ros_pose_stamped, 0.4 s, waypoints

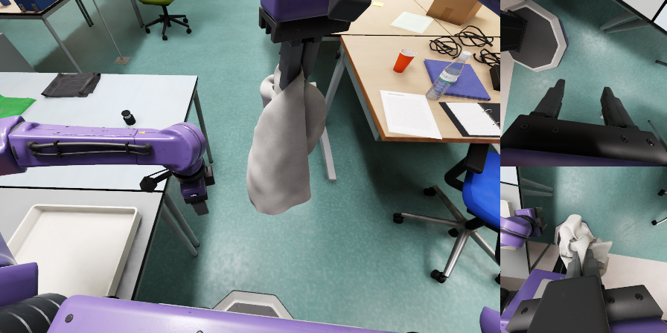R 415 -27 492, 0 0 -100, 42 -91 0, 9. L 376 161 166, 0 0 -100, 94 33 0, 61. Base. Head 6 54. Camera 122 7 684, 58 6 -81, 10 -100 0
right_pose: {position: {x: 0.4147, y: -0.0266, z: 0.4919}, orientation: {x: -0.977, y: -0.215, z: -0.001, w: 0.002}}
right_gripper: {position: 0.0085}
left_pose: {position: {x: 0.3755, y: 0.1610, z: 0.1662}, orientation: {x: 0.577, y: 0.816, z: 0.000, w: 0.001}}
left_gripper: {position: 0.0609}
base: {forward: 0.0000, left: 0.0000, turn_left: 0.000}
head: {pan: 0.100, tilt: 0.950}

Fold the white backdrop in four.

right_pose: {position: {x: 0.4146, y: -0.0260, z: 0.4921}, orientation: {x: -0.977, y: -0.214, z: -0.001, w: 0.002}}
right_gripper: {position: 0.0047}
left_pose: {position: {x: 0.3757, y: 0.1612, z: 0.1662}, orientation: {x: 0.577, y: 0.816, z: 0.000, w: 0.001}}
base: {forward: 0.0549, left: 0.0000, turn_left: 0.000}
